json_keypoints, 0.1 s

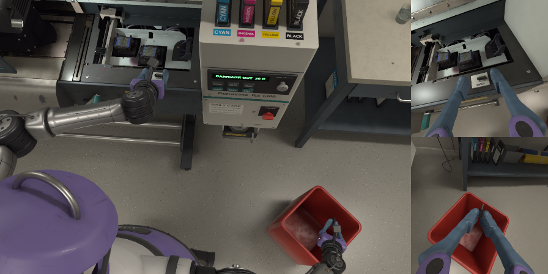R 266 -660 592, 72 -27 -64, -36 -93 -1, 4. L 621 -7 1011, 79 0 -61, 0 -100 -1, 44. Camera 127 -211 1873, 33 4 -94, 8 -100 -2
{"right": {"points": [179.3, -628.0, 668.5, 269.8, -649.4, 591.8, 261.4, -671.4, 591.7]}, "left": {"points": [525.8, -7.7, 1084.0, 620.7, -39.4, 1010.5, 620.8, 24.5, 1010.9]}}

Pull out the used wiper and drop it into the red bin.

{"right": {"points": [179.5, -630.0, 668.1, 268.8, -653.4, 590.8, 261.6, -672.0, 590.8]}, "left": {"points": [526.0, -7.1, 1082.8, 620.6, -39.2, 1008.9, 620.8, 24.8, 1009.2]}}
